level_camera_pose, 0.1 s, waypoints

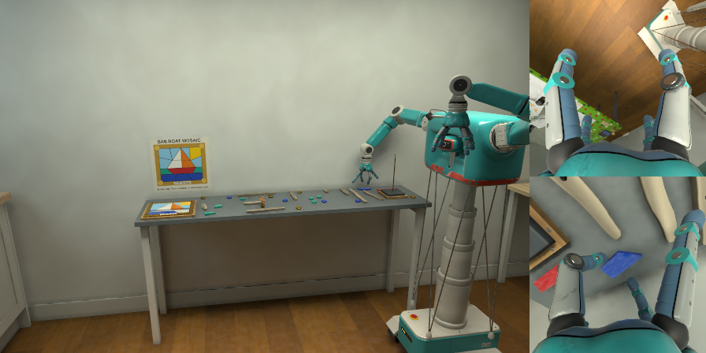R 642 674 2340, 1 100 1, -37 -1 93, 43, tips 0 -28 123, 93 0 111, 0 28 123, -96 0 109. L 650 254 1278, 0 100 0, -14 0 99, 126, tips 0 73 123, 73 0 123, 0 -73 123, -73 0 123. Base. Camera 738, -1 26 97, 100 2 0
R660668835501600501463499593043t500500500i500500500m500500500r500500500 L663563570500600500486500599126t500500500i500500500m500500500r500500500 B500500500

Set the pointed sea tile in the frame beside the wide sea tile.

R662675840500600501462499592045i504500496
